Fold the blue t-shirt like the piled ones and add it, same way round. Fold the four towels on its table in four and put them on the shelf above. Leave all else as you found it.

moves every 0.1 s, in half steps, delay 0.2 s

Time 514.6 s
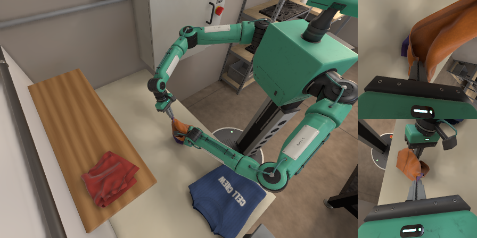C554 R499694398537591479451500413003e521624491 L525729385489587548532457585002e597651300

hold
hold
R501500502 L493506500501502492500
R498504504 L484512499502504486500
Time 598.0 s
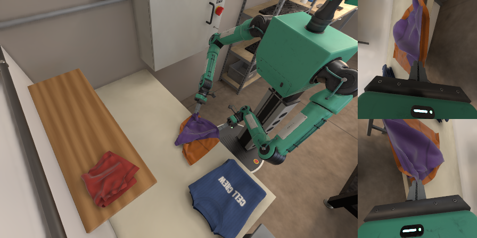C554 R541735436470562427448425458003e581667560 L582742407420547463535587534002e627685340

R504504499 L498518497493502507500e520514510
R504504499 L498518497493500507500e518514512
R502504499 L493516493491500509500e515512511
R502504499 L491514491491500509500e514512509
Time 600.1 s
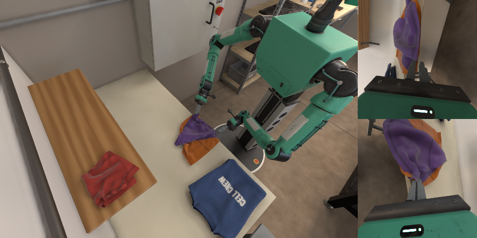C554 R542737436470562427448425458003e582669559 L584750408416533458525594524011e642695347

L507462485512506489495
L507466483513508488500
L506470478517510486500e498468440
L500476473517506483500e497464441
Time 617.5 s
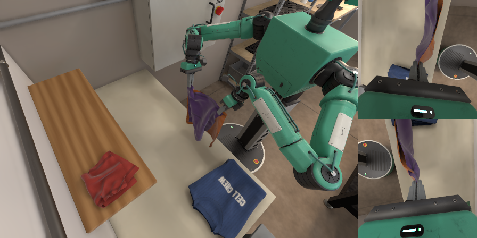C554 R522652420500594467423479439003e533638524 L557653376467594507576522561003e621628296

L504498502
hold
hold
hold
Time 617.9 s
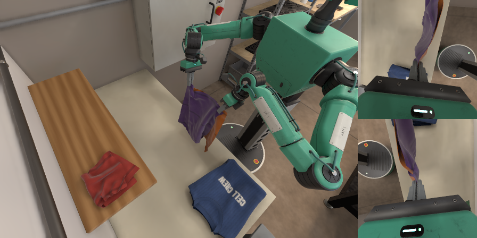C554 R522651420500594467423479439003e532636523 L557652377468594507576521561003e620627296

hold
hold
hold
hold
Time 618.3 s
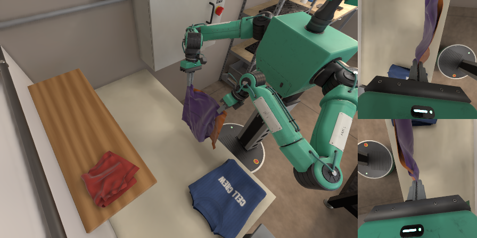C554 R521652420500594467423479439003e532636523 L557653376468594507576521561003e620627296

hold
hold
hold
hold
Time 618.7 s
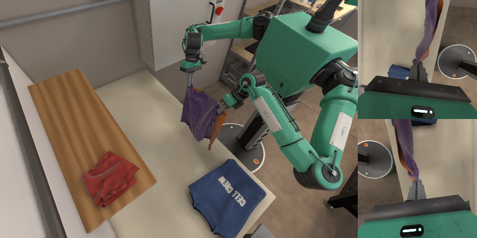C554 R521652420500594467423479439003e532636523 L557653376468594507576521561003e620627296

hold
hold
hold
hold
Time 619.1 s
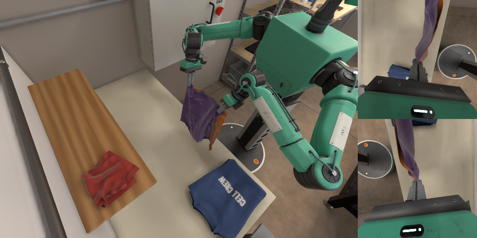C554 R521652420500594467423479439003e532636523 L557653376468594507576521561003e620627296

hold
hold
hold
hold
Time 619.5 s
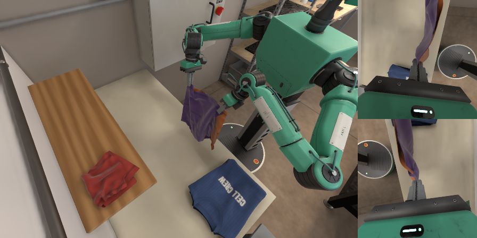C554 R521652420500594467423479439003e532636523 L557653376468594507576521561003e620627296

hold
hold
hold
hold
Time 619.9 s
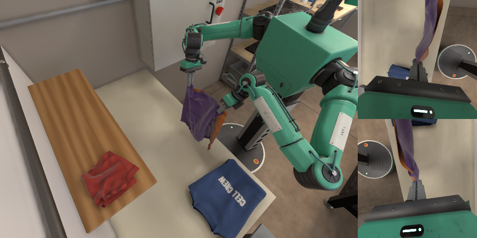C554 R521652420500594467423479439003e532636523 L557653376468594507576521561003e620627296

hold
hold
hold
hold
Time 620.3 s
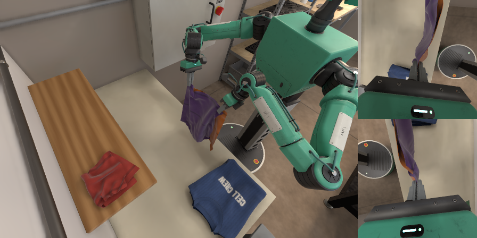C554 R521652420500594467423479439003e532636523 L557653376468594507576521561003e620627296

hold
hold
hold
R501498502493496493500 L503498500498500497500
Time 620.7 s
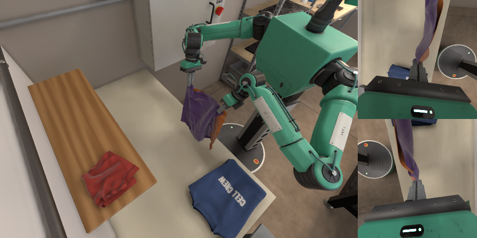C554 R521652420500594467423479439003e532636523 L557653376468594507576521561003e620627296

R501498502485494486500 L502498499494498495500
R501500504480496482500 L503498500493498493500e483486507
R501498504478496484500 L503498500493498493500
R501498502479494485500 L503498500494498495500
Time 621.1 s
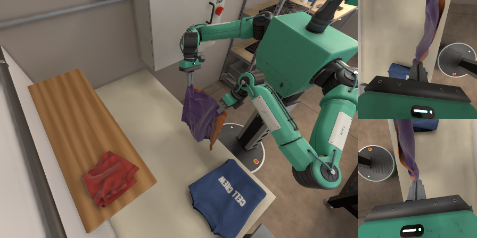C554 R521652420509591459423480439003e534639526 L557653376471596504576521561003e618625297

R501498502481494484500 L503498500494498495500
R501498502481494484500 L504498499494498495500
R501498502479494485500 L504498499493498493500
R503498500479494485500 L503498500493498493500e483484510
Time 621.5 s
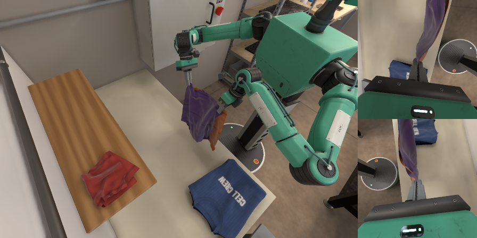C554 R521652420521582447424480439002e538643531 L557653376475597499576520561003e615623299

R502498503481494484500 L503498500494498495500e488476504
R502498503481494484500 L502498499494498495500e488472504
R501500502482496486500 L503498498494498495500
R503498500489498491500 Le494482502
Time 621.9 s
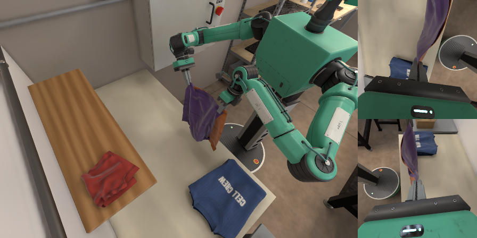C554 R521652421533570437424479438002e541648533 L557653376480598493576520561003e612618301

hold
R504498499
L503498500500500500500
hold
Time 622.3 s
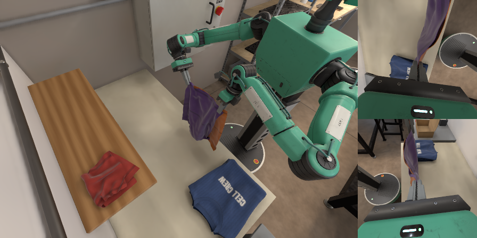C554 R521651421536565433424479439002e542649534 L557653376481598491576520561003e611616301

hold
hold
hold
L503496500
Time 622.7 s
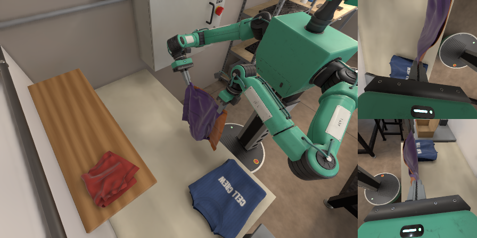C554 R521652421536565433424479439002e543649534 L557653376481598491576520561003e611616301

hold
L503498500
hold
hold
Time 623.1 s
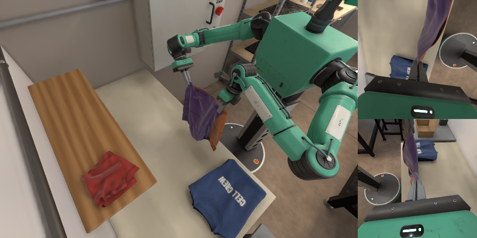C554 R521652421536565433424479439002e543649534 L557652376481598491576520561003e611616301

hold
hold
hold
hold
hold
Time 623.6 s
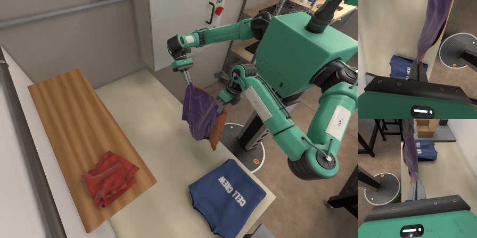C554 R521652421536565433424479439002e542649534 L557652376481598491576520561003e611616301

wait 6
R501498502 L504498499
L505498496
R500498503 L506498495
hold
R500498503 L505500496
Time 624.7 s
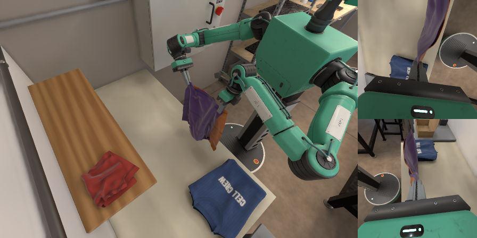C554 R521652421536565433424479439002e543649534 L557652376481598491576520561003e611616301

L505500496
R500498503 L505500496
L505498496
R500498503 L506498495
